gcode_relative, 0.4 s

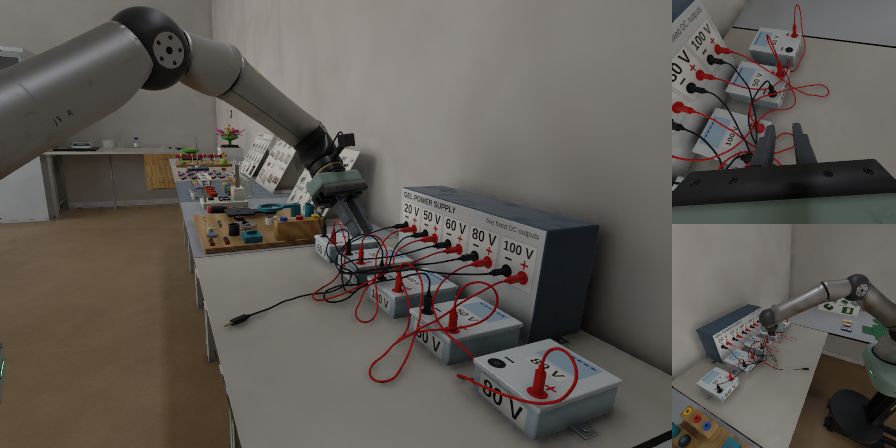R 691 71 176, 11 -68 -72, -99 -15 -1, 22. Base. Camera 236 -508 375, 55 80 -25, 83 -56 3

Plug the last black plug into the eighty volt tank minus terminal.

G91 G1 X-35.5 Y16.9 Z-23.9 A0.1 B0.1 C-16.4 S21.6
